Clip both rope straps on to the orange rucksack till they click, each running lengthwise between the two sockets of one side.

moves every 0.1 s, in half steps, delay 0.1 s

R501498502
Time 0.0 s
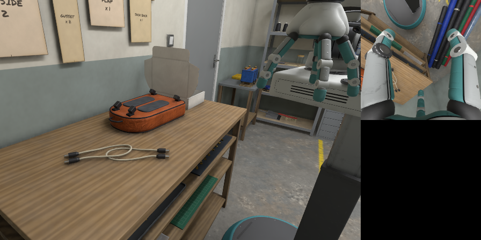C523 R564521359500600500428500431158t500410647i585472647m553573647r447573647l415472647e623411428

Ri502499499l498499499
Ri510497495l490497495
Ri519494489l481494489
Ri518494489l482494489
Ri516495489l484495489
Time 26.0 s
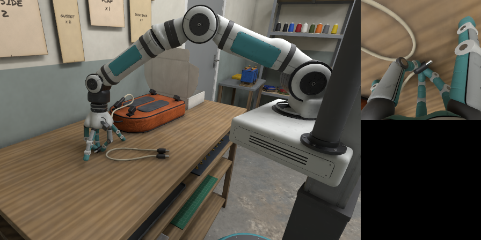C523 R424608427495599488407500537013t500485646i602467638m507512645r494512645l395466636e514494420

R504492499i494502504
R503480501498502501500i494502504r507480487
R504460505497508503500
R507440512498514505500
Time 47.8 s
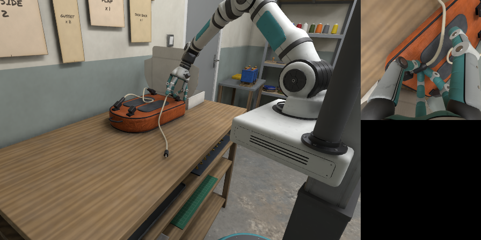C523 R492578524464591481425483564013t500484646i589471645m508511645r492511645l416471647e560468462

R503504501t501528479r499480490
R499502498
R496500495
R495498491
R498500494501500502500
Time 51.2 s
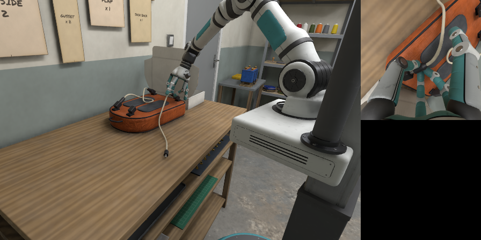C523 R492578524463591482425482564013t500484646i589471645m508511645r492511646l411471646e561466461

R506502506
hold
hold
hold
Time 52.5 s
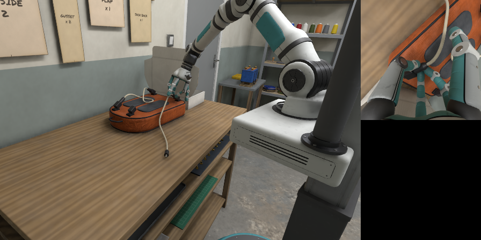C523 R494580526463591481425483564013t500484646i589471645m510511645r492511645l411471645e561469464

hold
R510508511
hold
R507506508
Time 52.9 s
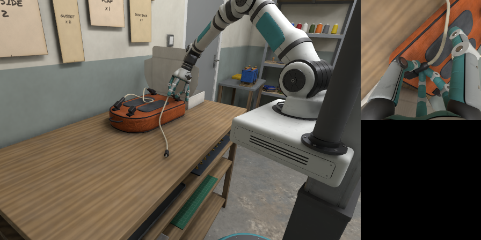C523 R494580527463591481425483564012t500485645i589471645m508512645r496512644l411471645e561469464

R506504506
R505500502
R502498499
R499494496
hold
R501494497
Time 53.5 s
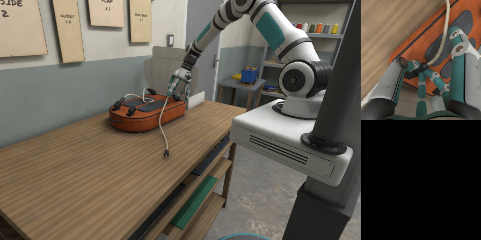C523 R494580526463591481425483564012t500485645i589471645m507512645r495512645l411471645e561468463

R501494497
Rm489481486r511481485
hold
hold
R502496499
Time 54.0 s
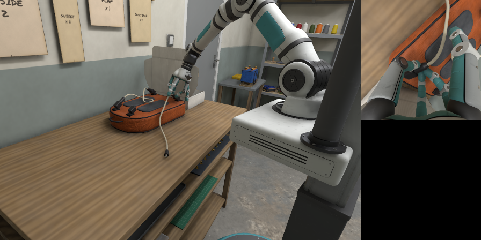C523 R494580526463591482425483564012t500485645i589471645m507512645r495512645l411471645e561468463

Rt500520487m492485490r509486489
R502498499t500507496m497495497r503495497
Rt500499500m500501500r499500500
hold
Rm500501500r500501500
Rt500500499m501500499r500500499
Rt500498499m502502499r498502499
Rt500496500m502503500r498503500
Rt500496500m502503500r498503500
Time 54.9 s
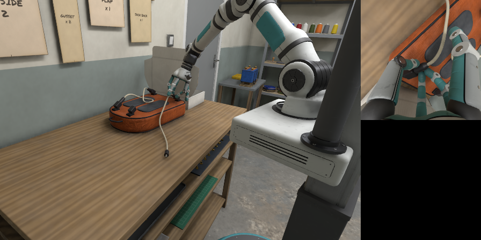C523 R494580526463591482425482564020t500480645i589471645m509515645r493515645l411471645e561468463

Rt500499500
R502496499t500499500i511497494m502502501r497502501l489497494
R504492501i516495491m502501501r496502501l485495491
R507484502t500499501m502501501l485495491
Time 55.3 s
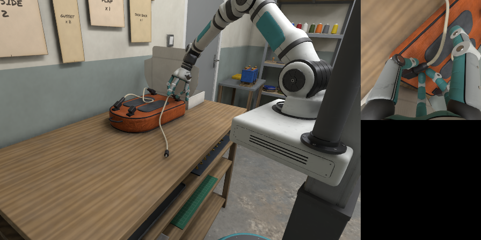C523 R494579526463591482425482564026t500478646i597468641m511517646r490517645l403468641e561468463

R511474500i511496492m502501501r497501501l488496491
R511468500i508498494l492498494
R511470500i507498494l496499496
R508476499l497499498
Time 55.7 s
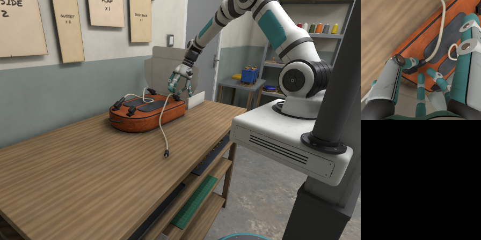C523 R496573527463591482425482564029t500478647i609465632m513518646r487518646l392465634e563465461

Ri503499497l496499497
Rt500499500
Rl496499496
R502498499l497499497
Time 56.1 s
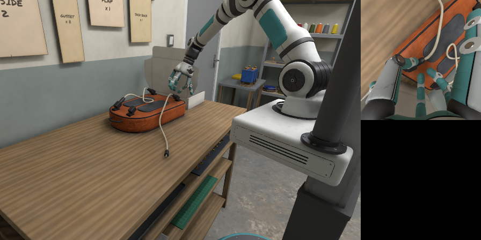C523 R496572527463591482425482564029t500477647i612464630m513518646r487518646l390465632e564465461

R501496497l496499496
R502496487502498499500
R500494470501496497500
R497494450501496496500
R494496430500494494500
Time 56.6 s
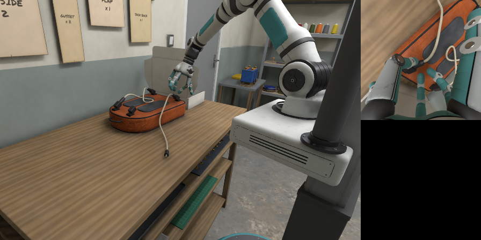C523 R496571523465592482424483562029t500477647i612464630m513518646r487518646l389465631e564462457

R491502405499490492500
R490508389500486489500
R489514381502484489500
R490520378504482488500
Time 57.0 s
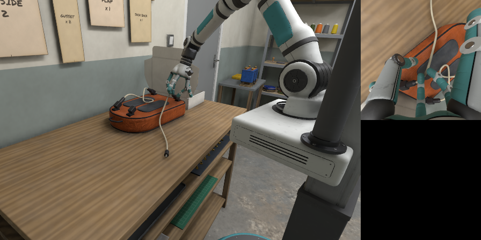C523 R494573502473594480418488556029t500477647i612464630m513518646r487518646l389465631e563455446

R490524378504482488500
R490528378505480490500
R490528378505476492500
R490528378507476491500
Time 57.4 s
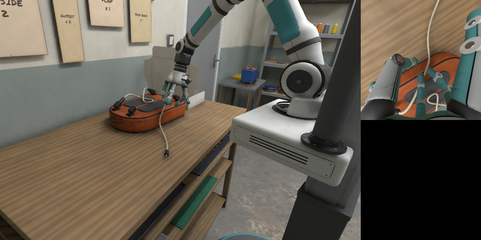C523 R492579475483597481410493543029t500477647i612464630m513518646r487518646l389465631e560451435

R492528377507474491500
R493530379506472494500
R494530383507472495500
R495528387505472496500
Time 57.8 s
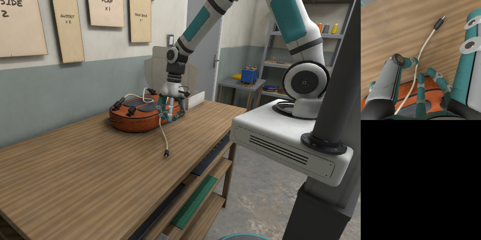C523 R490586449493599485403496524029t500477647i612464630m513518646r487518646l389465631e556450425

R498524401502474495500
R501520421502480495500
R502514446501486497500
R504508464500490500500
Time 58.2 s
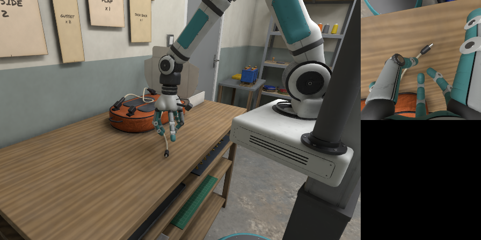C523 R490591430499599487400500507029t500477647i612464630m513518646r487518646l389465631e553450419

R504502482
hold
hold
hold
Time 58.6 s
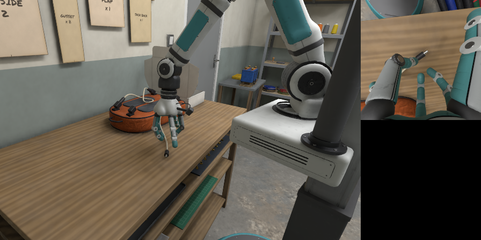C523 R490592426499599487400500504029t500477647i612464630m513518646r487518646l389465631e552450418

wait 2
R503498501
hold
R504498501
R504498501
hold
R503500501
R502510499
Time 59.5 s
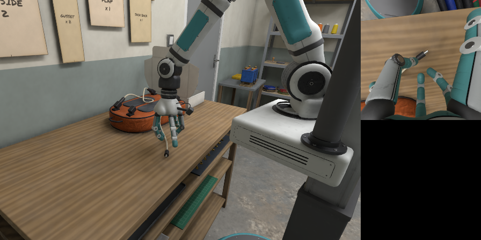C523 R490592426499599487400500504029t500477647i612464630m513518646r487518646l389465631e552450418

R503524497
R502542495
R504554492
R502554493
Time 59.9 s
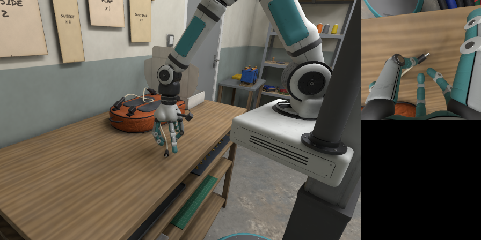C523 R490600425499599487400500504029t500477647i612464630m513518646r487518646l389465631e546454419

R502544495
R503528497
R504514499
R504504499
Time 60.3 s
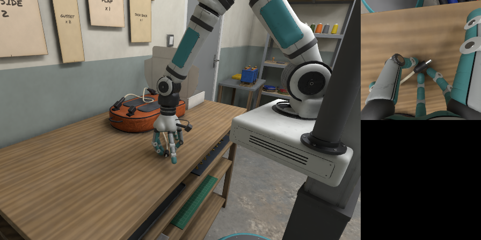C523 R490608425499599487400500504029t500477647i612464630m513518646r487518646l389465631e541458420

hold
Rt500502500m499499500r500499501l498499498
Rt500505500m497496500r502497500
Rt500509500m497495500r504494500
Rt500505500r503496500
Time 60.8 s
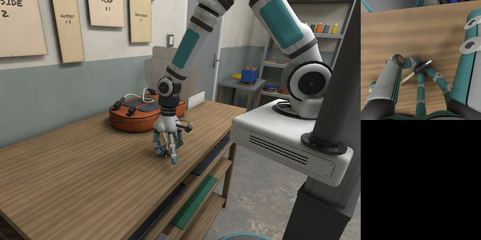C523 R490608425499599487400499504025t500480647i612464630m512516647r488516646l389464631e541458420

Rt500505500m497496500r503496500l498499498
Rt500500499m497496500r500501500
Rt500512494i498500502m495492495r505492495l500500499
Rt500521486i495501504m490486489r510485489l503501503
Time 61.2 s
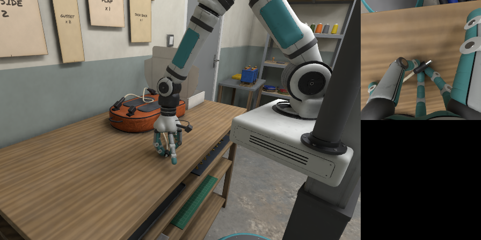C523 R490608425499599487400499504018t500483647i612464630m509513648r490514647l388464630e541458420

Rt500525483i494502505m488483485r513482486l507502506
Rt500524484i494502505m490483487r511483488l507502505
Rt500524483i494502505m491482487r511482487l507502505
Rt500526482i494502505m491481487r510480486l506502505
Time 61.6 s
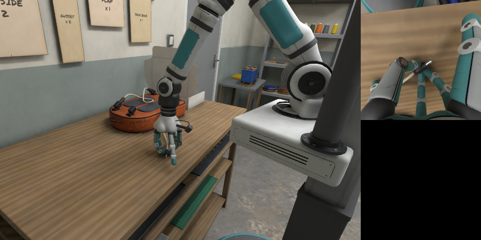C523 R490608425499599487400500504013t500485646i606465635m506513645r493513645l395466636e541458420

Ri494502504l506502504
R502498499i494502504l506502504
R502492499i494502504m492481487l506502504
R503482501i493502504l506502504
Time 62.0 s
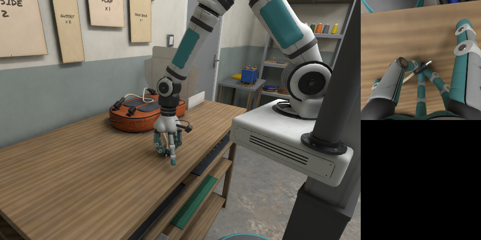C523 R490607425499599487400500504013t500485646i599468640m506512645r493513645l399467639e542458420

R498462507500502500500i494502504r509479486l507502504
R495442515504504501500
R487422530508508499500i496501502m493480487
R482412545511512494500i499501500l504501502
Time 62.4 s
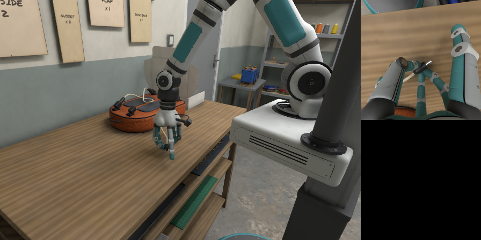C523 R489598427499599489400500506013t500485646i593470644m506512645r492513645l406469643e549452419

R472412563516518490500
R463420579522522486500i499501500m494480487r508479486l503501502
R455434595527526482500
R451448605532530478500
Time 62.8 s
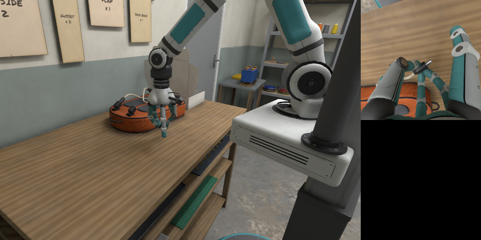C523 R482580442506600502402506520013t500485646i591471644m507512645r493512645l409470645e551452420

R448462610533532480500
R447470613533530486500i499500501r507478486l499500499
R447478613531528491500
R446486609525526499500
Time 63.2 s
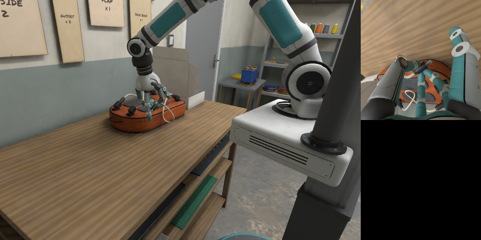C523 R470572466522595522411510544013t500485646i590471645m507512645r492512645l410470645e538462426

R446498592518520504500i499500500m495480488l501501500
R447506572512512509500
R455516546507506508500
R466518525505502507500
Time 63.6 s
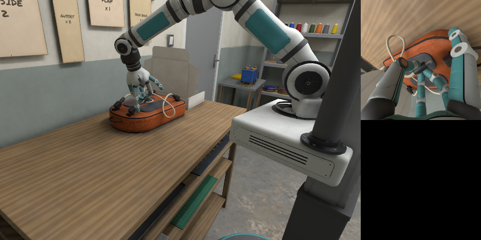C523 R458572485523593529417502556013t500485646i589471645m507512645r492512645l410471645e530473432

R479516507m496480488r506478486l501500500
R490510497
hold
R501500497
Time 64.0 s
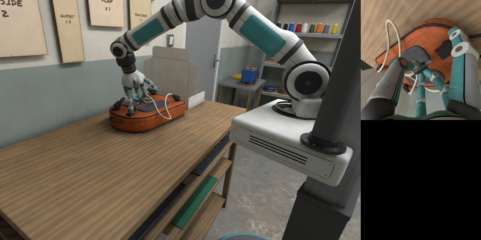C523 R454576486521593530418500557013t500485646i589471645m507512645r492512645l411471645e528476433

hold
Rt499526481m497480488
hold
R502498499
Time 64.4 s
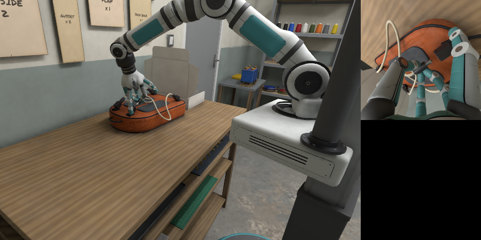C523 R454576486521593531418500557013t500485646i589471645m507512645r492512645l411471645e528476433

R501500497
R498502494t499527481m498479489r505478487
R496506489
R495508487
